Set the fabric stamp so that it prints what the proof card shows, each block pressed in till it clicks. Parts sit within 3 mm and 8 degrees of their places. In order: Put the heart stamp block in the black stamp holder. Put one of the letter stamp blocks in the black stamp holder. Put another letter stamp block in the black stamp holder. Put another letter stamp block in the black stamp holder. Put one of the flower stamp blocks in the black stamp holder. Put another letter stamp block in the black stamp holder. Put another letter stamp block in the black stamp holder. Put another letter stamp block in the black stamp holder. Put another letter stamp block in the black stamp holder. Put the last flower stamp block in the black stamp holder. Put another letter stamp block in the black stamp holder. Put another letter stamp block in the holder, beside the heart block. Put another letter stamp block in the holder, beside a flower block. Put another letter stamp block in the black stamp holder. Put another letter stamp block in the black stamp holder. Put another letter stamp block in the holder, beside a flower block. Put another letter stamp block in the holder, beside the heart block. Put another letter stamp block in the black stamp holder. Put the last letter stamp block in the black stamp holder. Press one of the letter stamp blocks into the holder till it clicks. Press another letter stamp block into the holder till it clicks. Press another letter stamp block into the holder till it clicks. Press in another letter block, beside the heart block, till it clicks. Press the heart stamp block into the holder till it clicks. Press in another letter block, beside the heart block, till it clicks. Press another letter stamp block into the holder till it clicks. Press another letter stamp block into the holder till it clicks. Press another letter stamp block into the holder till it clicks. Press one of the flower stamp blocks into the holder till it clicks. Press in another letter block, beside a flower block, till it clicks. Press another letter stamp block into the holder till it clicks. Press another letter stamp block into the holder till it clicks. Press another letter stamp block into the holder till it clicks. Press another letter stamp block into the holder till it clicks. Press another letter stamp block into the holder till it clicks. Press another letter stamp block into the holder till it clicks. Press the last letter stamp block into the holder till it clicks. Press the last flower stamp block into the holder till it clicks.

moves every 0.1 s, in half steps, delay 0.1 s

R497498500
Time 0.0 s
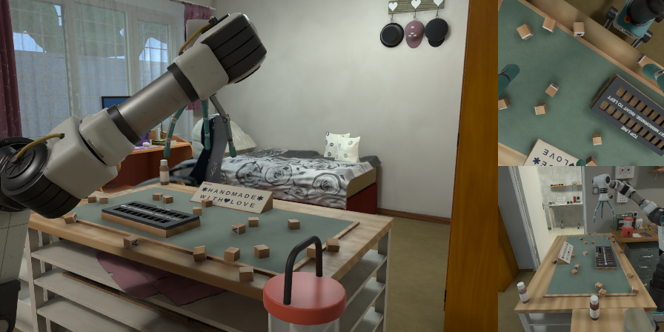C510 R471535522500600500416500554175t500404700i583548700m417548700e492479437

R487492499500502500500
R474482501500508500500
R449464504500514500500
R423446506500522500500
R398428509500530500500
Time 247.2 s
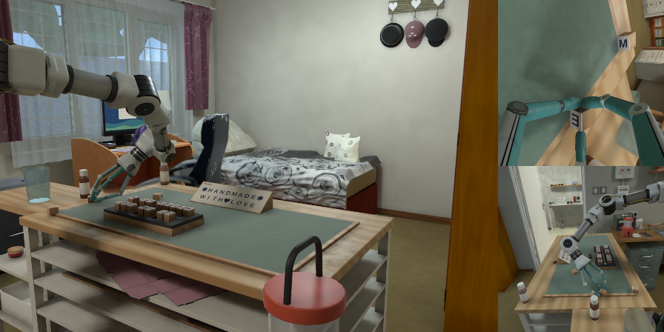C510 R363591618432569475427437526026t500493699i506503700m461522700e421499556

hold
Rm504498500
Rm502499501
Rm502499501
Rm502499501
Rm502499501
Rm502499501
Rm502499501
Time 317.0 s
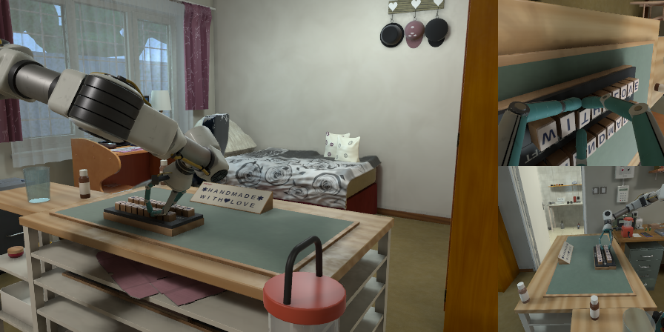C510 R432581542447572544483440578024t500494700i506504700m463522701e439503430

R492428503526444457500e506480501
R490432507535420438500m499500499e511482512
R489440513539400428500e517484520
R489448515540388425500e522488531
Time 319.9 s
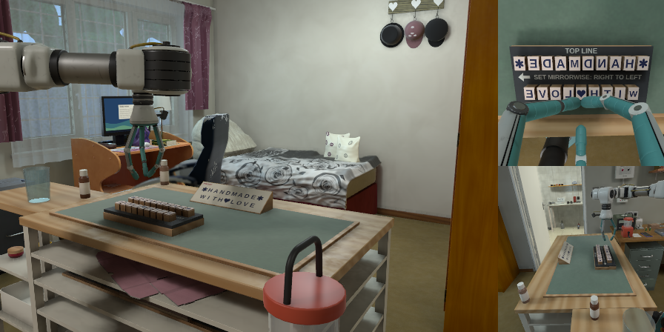C510 R425557558500600500541500409021t500493700i506503700m468519702e456486475

Rm508495500
Rm508495500
Rm508496500
Rm508495499
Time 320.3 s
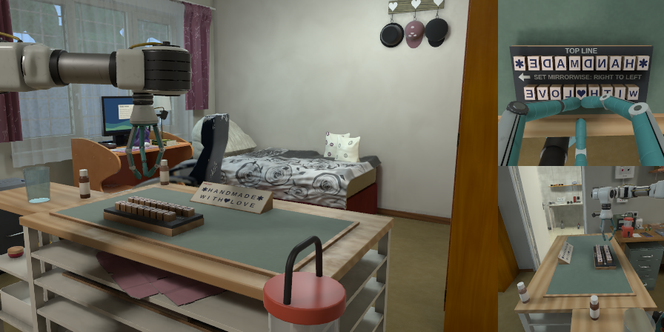C510 R425557558500600500541500409014t500493700i506503700m477513702e456486474

Rm508495499
Rm508495499
Rm508496499
Rm507496499
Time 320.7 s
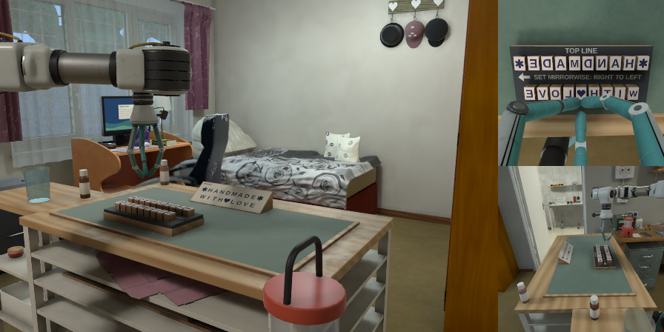C510 R425557558500600500541500409006t500493700i506503700m488507701e456486474

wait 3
R498498497
hold
hold
R508504487
R518514477
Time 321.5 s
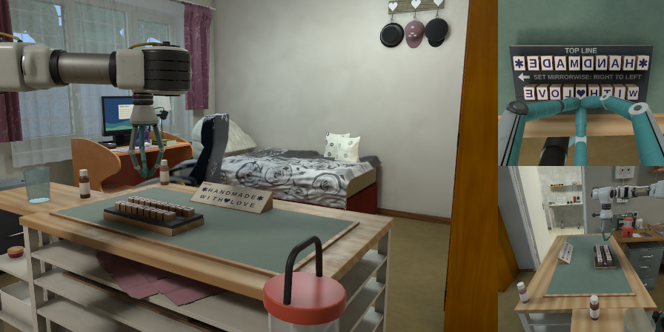C510 R425557558500600500541500409001t500493700i506503700m494503700e456486474

R537528459
R552540443e487512421
R568552427
R577560418
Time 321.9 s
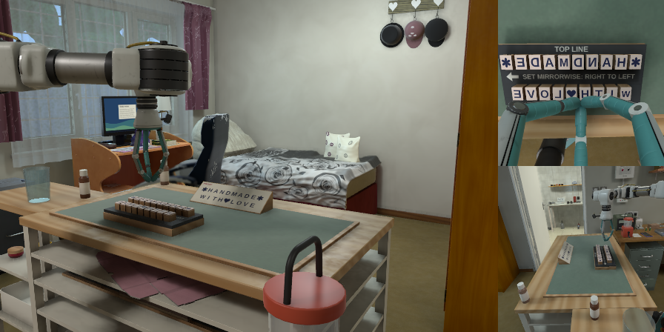C510 R430560553500600500541500409001t500493700i506503700m494503700e455486468

R573566420
R566566431
R545560453e485510452
R525550473e493506476
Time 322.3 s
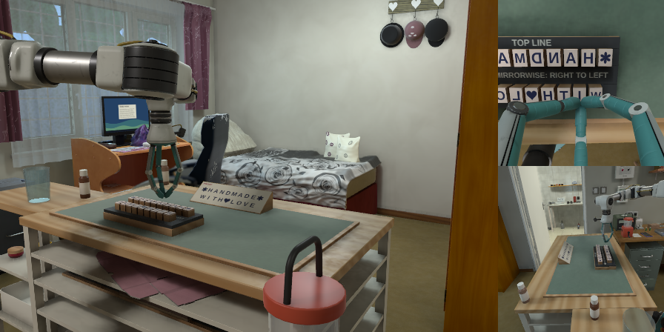C510 R442570541500600500541500409001t500493700i506503700m494503700e452487453

R509540489e498506494
R502530496e500504497
R499530498
R497532500
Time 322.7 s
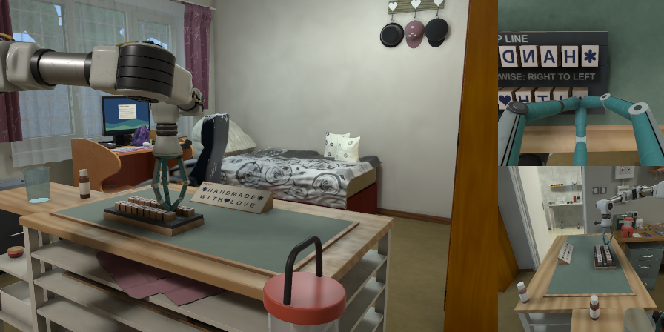C510 R445578538500600500541500409001t500493700i506503700m494503700e451488450

R496534501
R497540500t500501500i499500500
R497542500
R499536498
